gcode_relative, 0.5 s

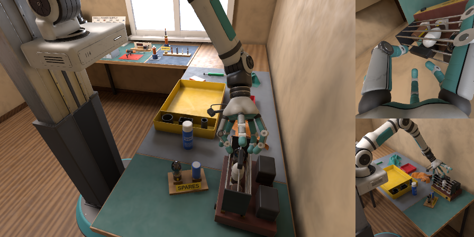R 684 -141 213, 18 -71 -68, 96 29 -5, 55, tips 0 -36 147, 113 -37 129, 21 28 147, -21 28 147, -113 -37 129. Base. Camera 636 -552 632, -26 74 -62, 96 29 -6

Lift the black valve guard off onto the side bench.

G91 G1 X0.7 Y-5.8 Z-23.1 A0.0 B0.0 C0.0 S34.6
M100 (thumb) 0.0 8.0 0.0
M100 (middle) -5.8 -7.3 0.1
M100 (ring) 5.5 -7.4 0.1
